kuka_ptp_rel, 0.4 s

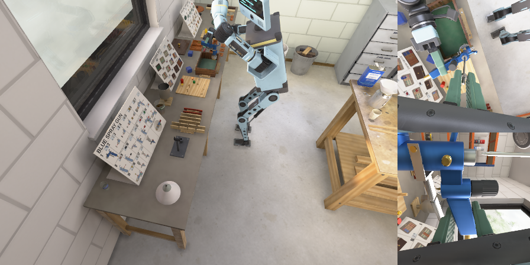R joints 72 44 -52 107 140 -37 6, 491 -48 1097, 8 99 6, -25 -3 97, 28. L joints 145 0 -81 75 118 -104 -46, 410 -64 1238, 2 -1 -100, -80 60 -2, 10. Torso joints 438. Base. Camera 255 1608 2079, 10 -60 -79, -98 -18 1

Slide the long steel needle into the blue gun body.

R: GRIP(0.2)
L: PTP_REL {A1 -0.69, A2 0.90, A3 -0.36, A4 1.55, A5 -0.83, A6 0.52, A7 0.14}
L: GRIP(0.0)
